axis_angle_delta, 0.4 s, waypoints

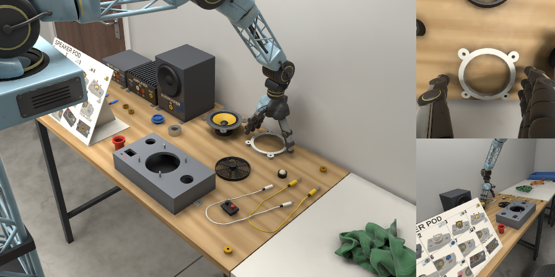R 870 -52 41, -1 1 -100, -7 100 1, 152, tips 0 -92 176, 30 90 178, 0 91 178, -30 90 178. Base. Camera -166 -977 996, 51 64 -58, 78 -62 0

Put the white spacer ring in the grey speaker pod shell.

position: -0.1 0.5 -1.8; rotation: -0.09 -0.07 -0.99 0.5; gripper: 14.7; thumb: 0.0 0.7 0.0; index: 0.0 -0.7 0.0; middle: 0.0 -0.8 0.0; ring: 0.0 -0.7 0.0
base: 0.0 0.0 0.0
